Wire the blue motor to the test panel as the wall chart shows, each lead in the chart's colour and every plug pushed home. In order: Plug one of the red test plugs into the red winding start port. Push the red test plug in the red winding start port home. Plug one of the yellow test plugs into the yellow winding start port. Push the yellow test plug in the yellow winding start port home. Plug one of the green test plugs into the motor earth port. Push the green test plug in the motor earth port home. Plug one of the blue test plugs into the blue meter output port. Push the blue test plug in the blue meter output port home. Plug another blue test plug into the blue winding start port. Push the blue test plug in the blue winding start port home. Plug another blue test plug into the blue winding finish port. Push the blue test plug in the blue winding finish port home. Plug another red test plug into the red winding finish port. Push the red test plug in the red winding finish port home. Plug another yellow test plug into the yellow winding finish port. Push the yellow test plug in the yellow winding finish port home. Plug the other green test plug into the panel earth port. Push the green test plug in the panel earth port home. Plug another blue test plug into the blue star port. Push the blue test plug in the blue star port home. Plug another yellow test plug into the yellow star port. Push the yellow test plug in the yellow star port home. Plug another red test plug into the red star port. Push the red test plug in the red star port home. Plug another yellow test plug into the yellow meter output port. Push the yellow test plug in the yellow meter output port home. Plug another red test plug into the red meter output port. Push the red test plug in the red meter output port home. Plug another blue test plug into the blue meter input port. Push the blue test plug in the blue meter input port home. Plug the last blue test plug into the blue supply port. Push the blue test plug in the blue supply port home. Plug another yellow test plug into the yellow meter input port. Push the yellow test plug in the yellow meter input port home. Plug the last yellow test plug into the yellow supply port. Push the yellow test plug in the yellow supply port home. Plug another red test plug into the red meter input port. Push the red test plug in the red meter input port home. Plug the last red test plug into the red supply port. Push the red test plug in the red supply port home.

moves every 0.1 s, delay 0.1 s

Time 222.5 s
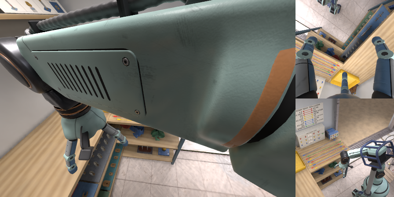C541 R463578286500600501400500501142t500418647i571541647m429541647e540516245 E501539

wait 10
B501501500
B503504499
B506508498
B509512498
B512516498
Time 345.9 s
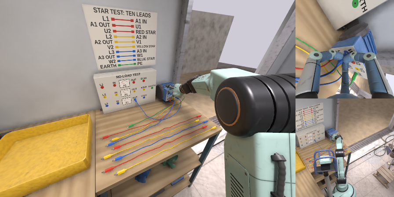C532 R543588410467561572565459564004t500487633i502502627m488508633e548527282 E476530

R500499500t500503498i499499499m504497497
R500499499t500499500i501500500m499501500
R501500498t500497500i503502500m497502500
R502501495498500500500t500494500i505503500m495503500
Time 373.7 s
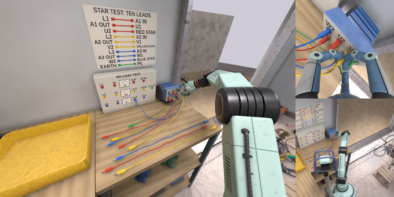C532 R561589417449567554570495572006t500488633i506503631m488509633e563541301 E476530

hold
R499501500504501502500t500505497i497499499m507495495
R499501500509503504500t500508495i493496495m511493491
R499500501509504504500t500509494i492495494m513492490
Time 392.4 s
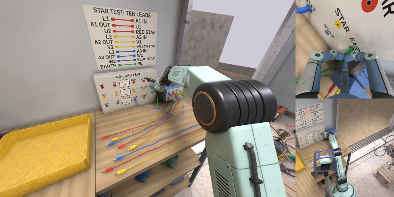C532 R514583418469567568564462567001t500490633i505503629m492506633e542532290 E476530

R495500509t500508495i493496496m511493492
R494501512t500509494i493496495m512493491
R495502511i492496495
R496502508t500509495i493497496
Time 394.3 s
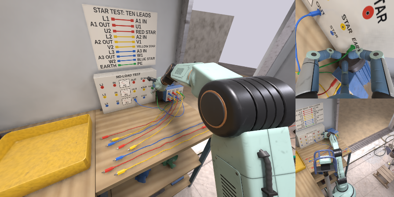C532 R514579411464567565558462572020t500482633i516509632m484509632e542529285 E476530

R476500464498472498500
R471506458497471498500
R468509454497473498500
R467511452498475498500
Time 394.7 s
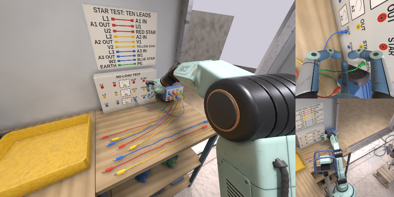C532 R503581394444570544525463590020t500482633i516509632m484508632e543527281 E476530

R467513451498476498500
R467514452498477498500
R467516453498477498500
R467516453499477498500
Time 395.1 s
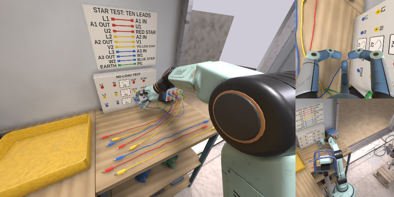C532 R488586372435573522491464593020t500482633i516509632m484508632e542524275 E476530

R468517452499477498500
R468517451499477498500
R468518453499476497500
R468520453499473497500
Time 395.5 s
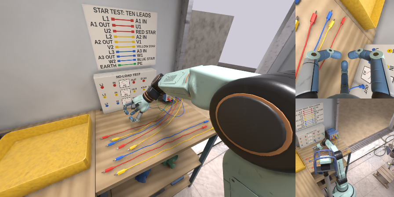C532 R474594351434575499460465585019t500482633i516509632m484508632e540523272 E476530

R471520457500472497500
R474518462500471497500
R481514472500476498500
R488510481500482499500
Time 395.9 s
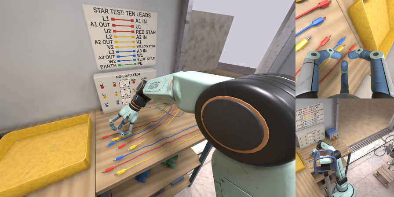C532 R462602333444578474428468561019t500482633i516509632m484508632e536525275 E476530

R494506490500489499500
R498502497
hold
hold
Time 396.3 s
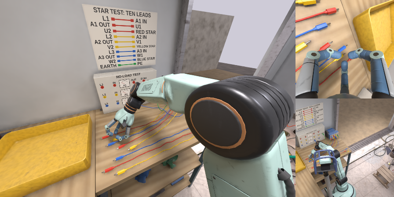C532 R460604329448579467420469551019t500482633i516509632m484508632e533527278 E476530

R494504496t500499500i501501500m499501500
R488509492
R482512489
R479514488
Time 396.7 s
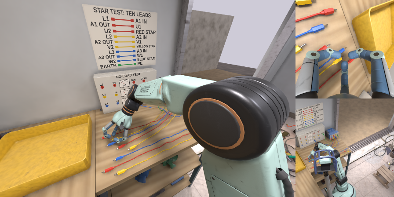C532 R456606327448579467420469551021t500481633i516509632m484509632e533527278 E476530

R482515489
R486515491
R495513496
R503510501
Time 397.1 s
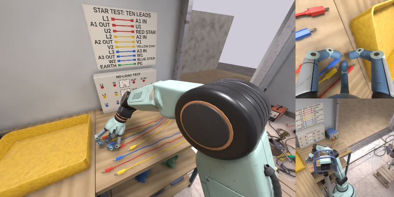C532 R449613322448579467420469551022t500481633i516509632m483509632e530528279 E476530

R509505505
R512502506
R510503504t500499500
R506504503
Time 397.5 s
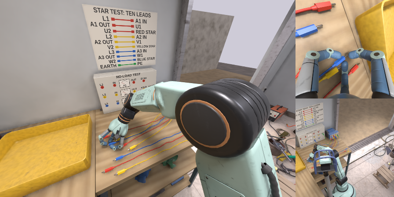C532 R453615324448579467420468551021t500482632i516509632m484510632e530529280 E476530

hold
R501504501500500500500t500497501
hold
Rt500496502m498499501
hold
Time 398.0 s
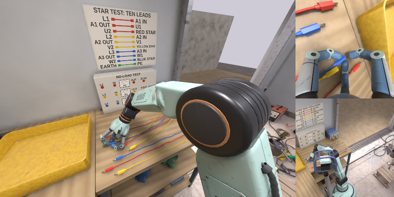C532 R454615325448579468420469552020t500483631i516509632m485510632e530529280 E476530

Rt500497503i499500500m499498501
Rt500503502i496498501m503497501
Rt500504501i496498500m503497500
Rt500505500i496497500m504496500
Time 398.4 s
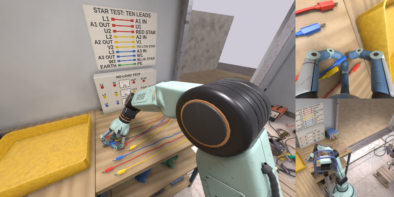C532 R454615325449579468420469551017t500484633i515509633m486510633e530529280 E476530

Rt500504500i495497500m504496500
Rt500501501m500499500
Rt500499500i496498500
Ri495497500
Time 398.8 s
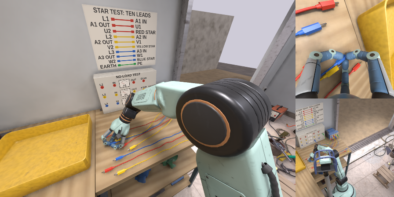C532 R454615325448579468420469551010t500487633i510506633m489508634e530529280 E476530

Ri495497500
Ri495497500
Rt500502499i498499497m502497498
Rt500504498i496498495m505496496
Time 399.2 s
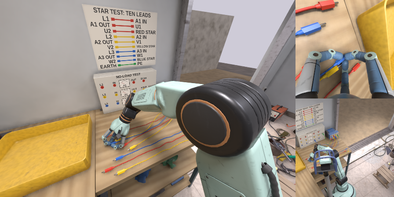C532 R454615325448579468420469551008t500486632i507504634m488508633e530529280 E476530

Ri496498496
R500500499
R500497499m504496497
R501488501t500502499i497499499
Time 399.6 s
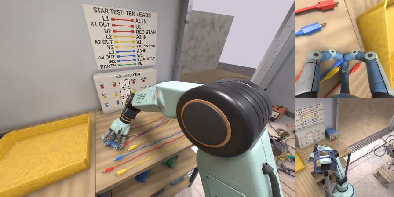C532 R454615325448579468420469551007t500487632i507503632m488508632e530528279 E476530

R504478503i499500500m503497498
R506475503
R506477503
R504485503
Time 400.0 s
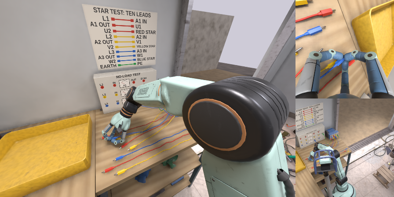C532 R456606326448579468420468551007t500487632i507503632m488508633e532527277 E476530

R501494502
R500499500
hold
hold
R498505499
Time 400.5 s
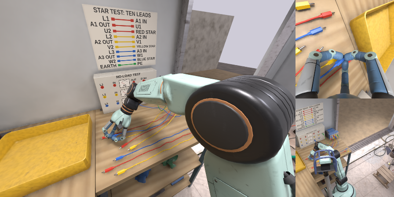C532 R457603326448579468420469551007t500487632i507503632m488508633e533526276 E476530

R495513498
R494519497
R495521496
R497518497t500503498i499501500m504496497
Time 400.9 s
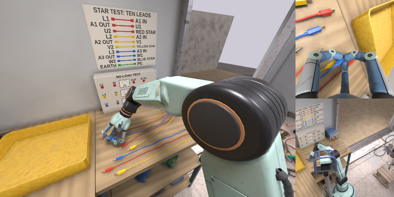C532 R455608325448579467420469551007t500487632i507503632m488508633e532527278 E476530

R498513499
R499508500
hold
hold
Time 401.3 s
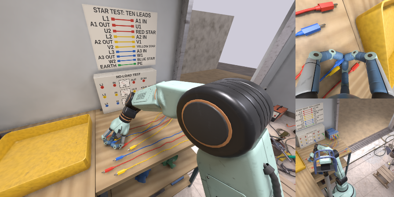C532 R454614325448579467420469551007t500487632i506504632m488508633e530528279 E476530

hold
hold
Rt500501499m501498499
Rt500501500m500499500
Rt500498500i502501500m498501500
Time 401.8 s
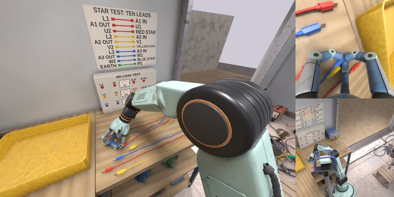C532 R454614325448579468420469551007t500487632i506504632m489508632e530528279 E476530

Rt500495500i504502500m496502500
Ri505503500m496502500
Rt500497500m496502500
Ri502501500
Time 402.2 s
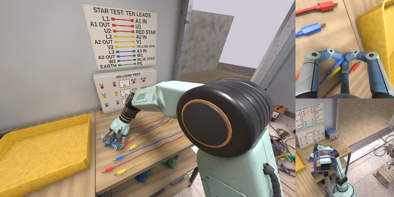C532 R454614325448579468420469551014t500483632i509506632m486510632e530528279 E476530

Rm497501500
R501497500
R503490501
R506483504m499500501
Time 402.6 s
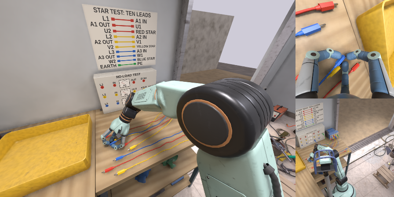C532 R454614325448579467420469551018t500482632i511507632m484511632e531528279 E476530

R510479507i504502500m502498500
R512480508
R511484507m502498500
R507490505
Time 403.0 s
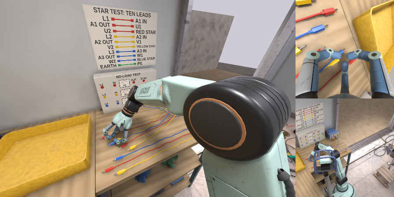C532 R458606327448579468420468551019t500482632i513508632m484510632e533527277 E476530

R503496502
R501499500
hold
hold
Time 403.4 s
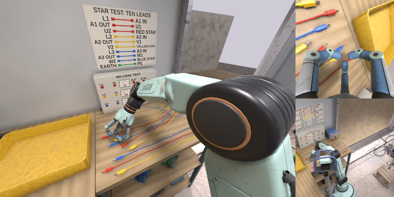C532 R460603328448579468420469551019t500482632i515509632m485509633e534526277 E476530

R496505497500502500500t500499500i502501500m499501500
R492511493500503500500
R489516489500505500500
R488519488500506500500m499500500
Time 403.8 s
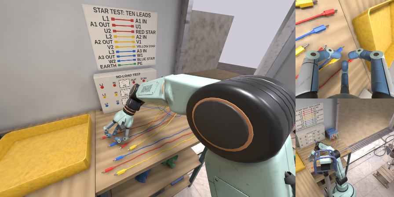C532 R458606327447579469421469553021t500481632i516509632m484510633e533526276 E476530

R490518491500504500500
R495516496500502500500
R502511500
R507507503
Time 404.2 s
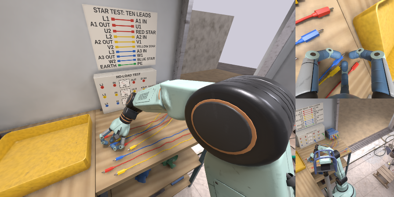C532 R454613323446579472425469558022t500481632i517510632m483510633e533526276 E476530

R506505503
R504504502
R502504502
hold
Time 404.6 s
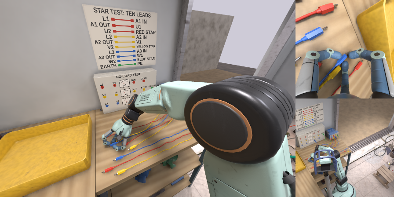C532 R456615324445579472425469558021t500483632i517510632m485510632e533526277 E476530

Rt500497502
Rm498499501
Rt500503502i496498501m502496501
Rt500504501i496498500
Ri496497500m503496500
